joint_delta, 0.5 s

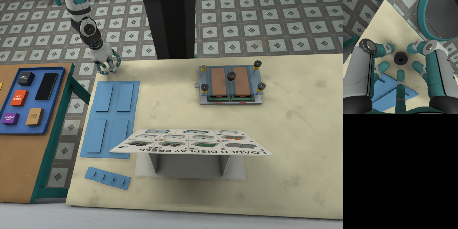R joints 43 40 122 0 17 -121, 367 -283 25, 0 0 -100, 19 98 0, 50, tips 0 -33 147, 31 -10 147, 19 26 146, -20 26 147, -31 -10 147. Torso joints 780. Base. Camera 930 109 739, -39 -10 -92, -3 99 -10

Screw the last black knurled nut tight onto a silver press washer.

R500515495500490501499t500502500i499500500m499499500r501499500l502501500 B500500500
